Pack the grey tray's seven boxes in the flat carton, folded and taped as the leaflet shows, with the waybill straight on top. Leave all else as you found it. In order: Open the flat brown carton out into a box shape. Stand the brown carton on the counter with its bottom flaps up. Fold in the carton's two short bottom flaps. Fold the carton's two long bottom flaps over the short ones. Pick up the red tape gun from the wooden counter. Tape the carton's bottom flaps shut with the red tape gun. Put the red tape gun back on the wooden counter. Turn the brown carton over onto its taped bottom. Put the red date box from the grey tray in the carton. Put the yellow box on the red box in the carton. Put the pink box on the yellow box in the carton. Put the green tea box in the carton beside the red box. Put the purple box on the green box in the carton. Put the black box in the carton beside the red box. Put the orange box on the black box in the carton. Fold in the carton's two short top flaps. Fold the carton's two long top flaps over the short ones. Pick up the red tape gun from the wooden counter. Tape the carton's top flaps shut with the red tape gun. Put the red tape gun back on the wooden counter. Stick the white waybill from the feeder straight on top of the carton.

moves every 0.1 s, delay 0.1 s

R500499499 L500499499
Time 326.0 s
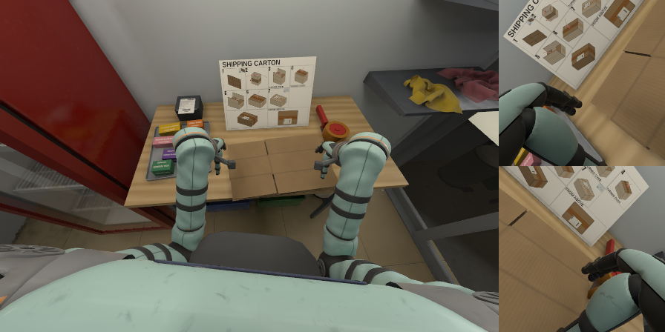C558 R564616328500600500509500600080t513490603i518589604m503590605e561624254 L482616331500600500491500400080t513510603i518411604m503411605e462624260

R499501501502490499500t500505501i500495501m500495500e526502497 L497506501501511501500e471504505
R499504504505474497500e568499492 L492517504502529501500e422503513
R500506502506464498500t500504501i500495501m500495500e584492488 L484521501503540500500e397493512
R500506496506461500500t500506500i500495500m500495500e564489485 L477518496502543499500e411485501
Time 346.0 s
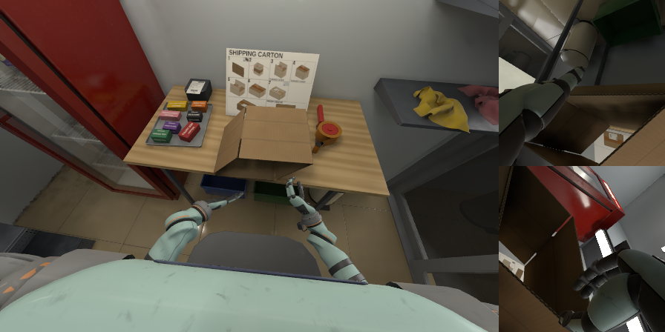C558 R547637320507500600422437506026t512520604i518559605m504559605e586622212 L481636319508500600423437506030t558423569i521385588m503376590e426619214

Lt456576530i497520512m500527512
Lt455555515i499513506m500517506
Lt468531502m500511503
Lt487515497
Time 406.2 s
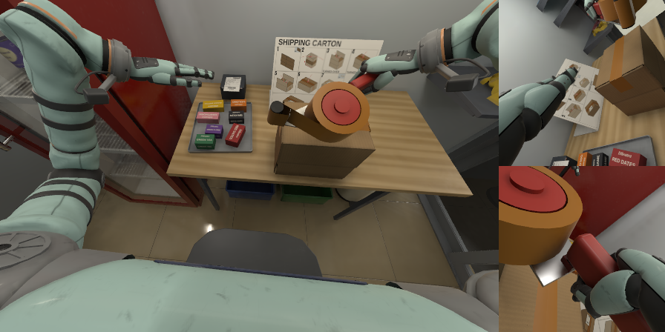C559 R568566337490599508419487558000t525557583i517539591m505527572e634552268 L467567336523597513416526452023t548413563i522380582m504374589e405590294

Rm499506499 Lt501565538i496526520m500525514
R500497499i499489492m500503496 Lt465579535i497520514m500532512
Rm502500493 Lt451565521i498516509m500524507
Lt462538507
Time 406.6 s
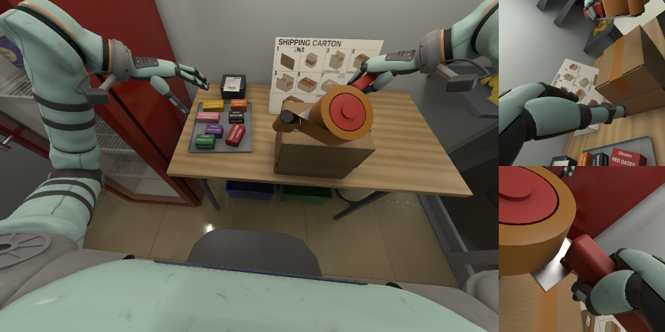C559 R568566337488599508419486557000t526557583i517540591m503531574e634552268 L467567336523597513416526452065t546481603i518404601m504402604e405590294

Lt482520498m500505501
Lt490508497m500502500
Lt494505498 B501498501
B502491504
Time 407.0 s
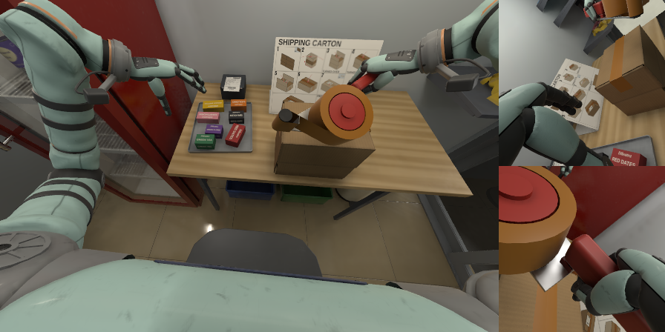C559 R568566337489599508419486557000t526557583i517540591m505530573e634552268 L467567336523597513416526452080t516510603i518411604m504410605e405590294

B505482508
B508472512
B510463515
B512456518
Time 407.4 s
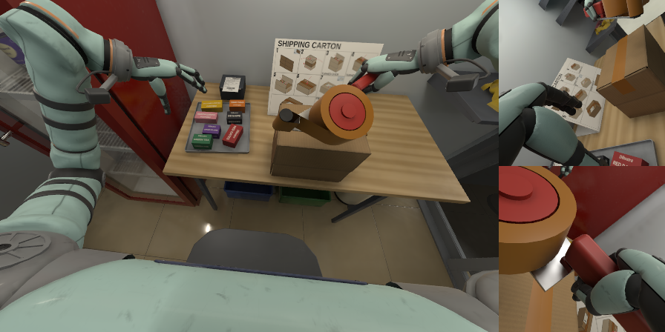C559 R569566337489599508419487558000t526557583i517540591m505530573e636552268 L468567336523596513416527452080t513511603i518411604m504411605e408590295

B514449521
B516444524
B518440526
B519437527
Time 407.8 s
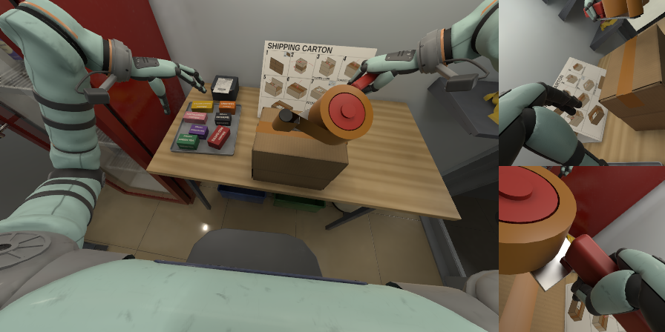C559 R568566337489599508419486558000t526557583i517540591m505530573e634552268 L467567336523596513416526452080t513511603i518411604m504411605e406590295

B519436527
B518436527
R500497498500500501500 B518437527
B517440525
